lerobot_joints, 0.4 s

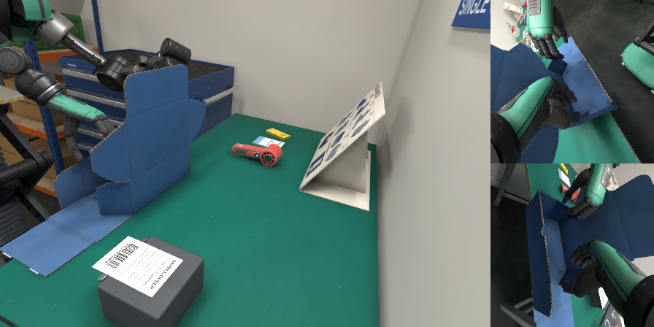R joints 36 15 -44 115 16 -86 2, 476 9 923, 23 -18 -96, 70 72 3, 44, tips 15 17 124, 21 76 125, 4 76 125, -12 77 121, -27 79 109. L joints 44 30 -21 88 68 -98 -63, 521 194 917, 8 12 -99, -2 99 11, 21, tips 14 -29 124, 21 -65 125, 4 -66 125, -13 -66 122, -28 -68 109. Torso joints 271. Base. Camera 981 -407 1244, -29 83 -48, 92 37 9
{"right_j1.pos": 36.0, "right_j2.pos": 15.1, "right_j3.pos": -43.9, "right_j4.pos": 114.8, "right_j5.pos": 16.2, "right_j6.pos": -86.1, "right_j7.pos": 1.6, "right_grip.pos": 46, "right_thumb_x.pos": 15.0, "right_thumb_y.pos": 17.1, "right_thumb_z.pos": 124.0, "right_index_x.pos": 21.3, "right_index_y.pos": 76.3, "right_index_z.pos": 125.3, "right_middle_x.pos": 4.3, "right_middle_y.pos": 76.5, "right_middle_z.pos": 125.4, "right_ring_x.pos": -12.4, "right_ring_y.pos": 76.6, "right_ring_z.pos": 121.3, "right_little_x.pos": -27.4, "right_little_y.pos": 79.1, "right_little_z.pos": 109.1, "left_j1.pos": 44.5, "left_j2.pos": 30.0, "left_j3.pos": -21.4, "left_j4.pos": 87.9, "left_j5.pos": 67.9, "left_j6.pos": -98.3, "left_j7.pos": -63.5, "left_grip.pos": 22, "left_thumb_x.pos": 14.3, "left_thumb_y.pos": -29.3, "left_thumb_z.pos": 124.4, "left_index_x.pos": 20.9, "left_index_y.pos": -65.2, "left_index_z.pos": 125.4, "left_middle_x.pos": 4.4, "left_middle_y.pos": -65.5, "left_middle_z.pos": 125.4, "left_ring_x.pos": -12.6, "left_ring_y.pos": -66.0, "left_ring_z.pos": 121.6, "left_little_x.pos": -27.7, "left_little_y.pos": -68.0, "left_little_z.pos": 109.2, "t1.pos": 270.9, "forward.pos": 0.0, "left.pos": 0.0, "turn_left.pos": 0.0}

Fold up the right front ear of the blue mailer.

{"right_j1.pos": 23.3, "right_j2.pos": 15.5, "right_j3.pos": -37.5, "right_j4.pos": 124.5, "right_j5.pos": 1.5, "right_j6.pos": -84.4, "right_j7.pos": 24.3, "right_grip.pos": 46, "right_thumb_x.pos": 14.8, "right_thumb_y.pos": 16.6, "right_thumb_z.pos": 124.0, "right_index_x.pos": 21.1, "right_index_y.pos": 76.8, "right_index_z.pos": 125.6, "right_middle_x.pos": 4.4, "right_middle_y.pos": 76.6, "right_middle_z.pos": 125.5, "right_ring_x.pos": -12.4, "right_ring_y.pos": 77.3, "right_ring_z.pos": 121.8, "right_little_x.pos": -27.3, "right_little_y.pos": 78.9, "right_little_z.pos": 109.0, "left_j1.pos": 46.5, "left_j2.pos": 28.1, "left_j3.pos": -23.9, "left_j4.pos": 86.3, "left_j5.pos": 66.3, "left_j6.pos": -99.6, "left_j7.pos": -60.8, "left_grip.pos": 22, "left_thumb_x.pos": 15.3, "left_thumb_y.pos": -28.5, "left_thumb_z.pos": 124.3, "left_index_x.pos": 20.8, "left_index_y.pos": -65.4, "left_index_z.pos": 125.4, "left_middle_x.pos": 4.3, "left_middle_y.pos": -65.8, "left_middle_z.pos": 125.4, "left_ring_x.pos": -12.6, "left_ring_y.pos": -65.9, "left_ring_z.pos": 121.6, "left_little_x.pos": -27.8, "left_little_y.pos": -67.8, "left_little_z.pos": 109.2, "t1.pos": 270.9, "forward.pos": 0.0, "left.pos": 0.0, "turn_left.pos": 0.0}
